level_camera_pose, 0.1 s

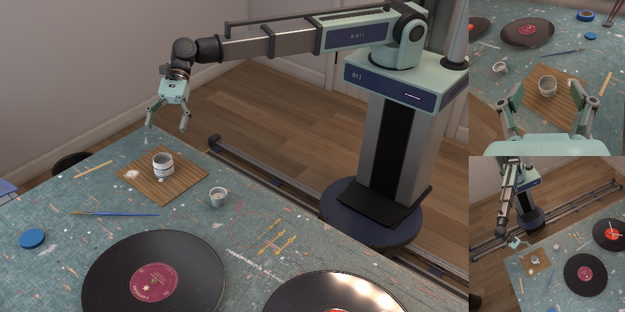R -207 755 1079, -19 50 -84, -97 0 22, 82. Camera 879, -2 62 78, 100 3 0
R448689520481550416403500522082

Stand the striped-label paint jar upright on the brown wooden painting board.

R449681521481550415403500522082
